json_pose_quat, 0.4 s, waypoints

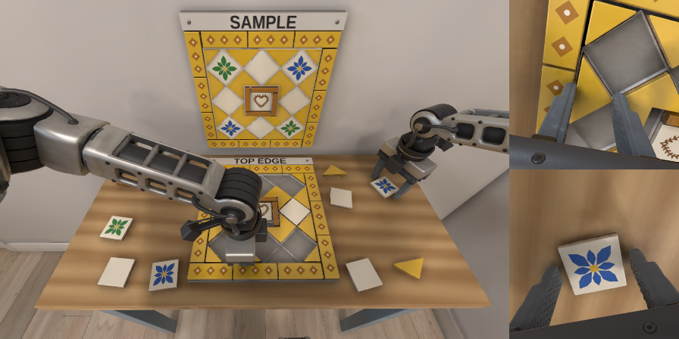R 479 -371 19, 0 0 -100, -91 -41 0, 68. L 298 17 34, 0 0 -100, 100 -2 0, 36. Base. Head -1 49. Camera 118 -2 503, 66 -1 -75, -2 -100 0
{"right": {"position": [0.479, -0.371, 0.019], "rotation": [0.001, -0.840, 0.542, 0.002], "gripper": 0.068}, "left": {"position": [0.298, 0.017, 0.034], "rotation": [0.001, -0.714, -0.700, 0.000], "gripper": 0.036}, "base": [0.000, 0.000, 0.000], "head": [-0.022, 0.854]}

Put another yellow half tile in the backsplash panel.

{"right": {"gripper": 0.030}, "left": {"gripper": 0.067}, "head": [-0.022, 0.852]}
